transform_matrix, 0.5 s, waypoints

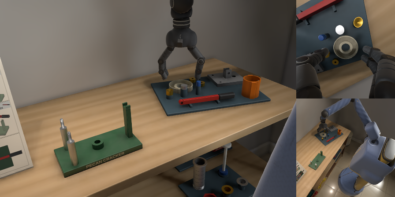R 743 -90 72, 0 0 -100, 66 76 0, 101, tips 0 -63 177, 15 61 178, -15 61 178. Camera -75 464 481, 79 -40 -46, -47 -88 -4
matrix: -0.755 0.656 0.000 0.743 0.656 0.755 -0.004 -0.090 -0.003 -0.003 -1.000 0.072; gripper: 0.101; thumb: 0.000 -0.063 0.177; index: 0.015 0.061 0.178; middle: -0.015 0.061 0.178

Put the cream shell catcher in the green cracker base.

matrix: -0.757 0.653 0.000 0.743 0.653 0.757 -0.004 -0.089 -0.002 -0.003 -1.000 0.060; thumb: 0.000 -0.062 0.177
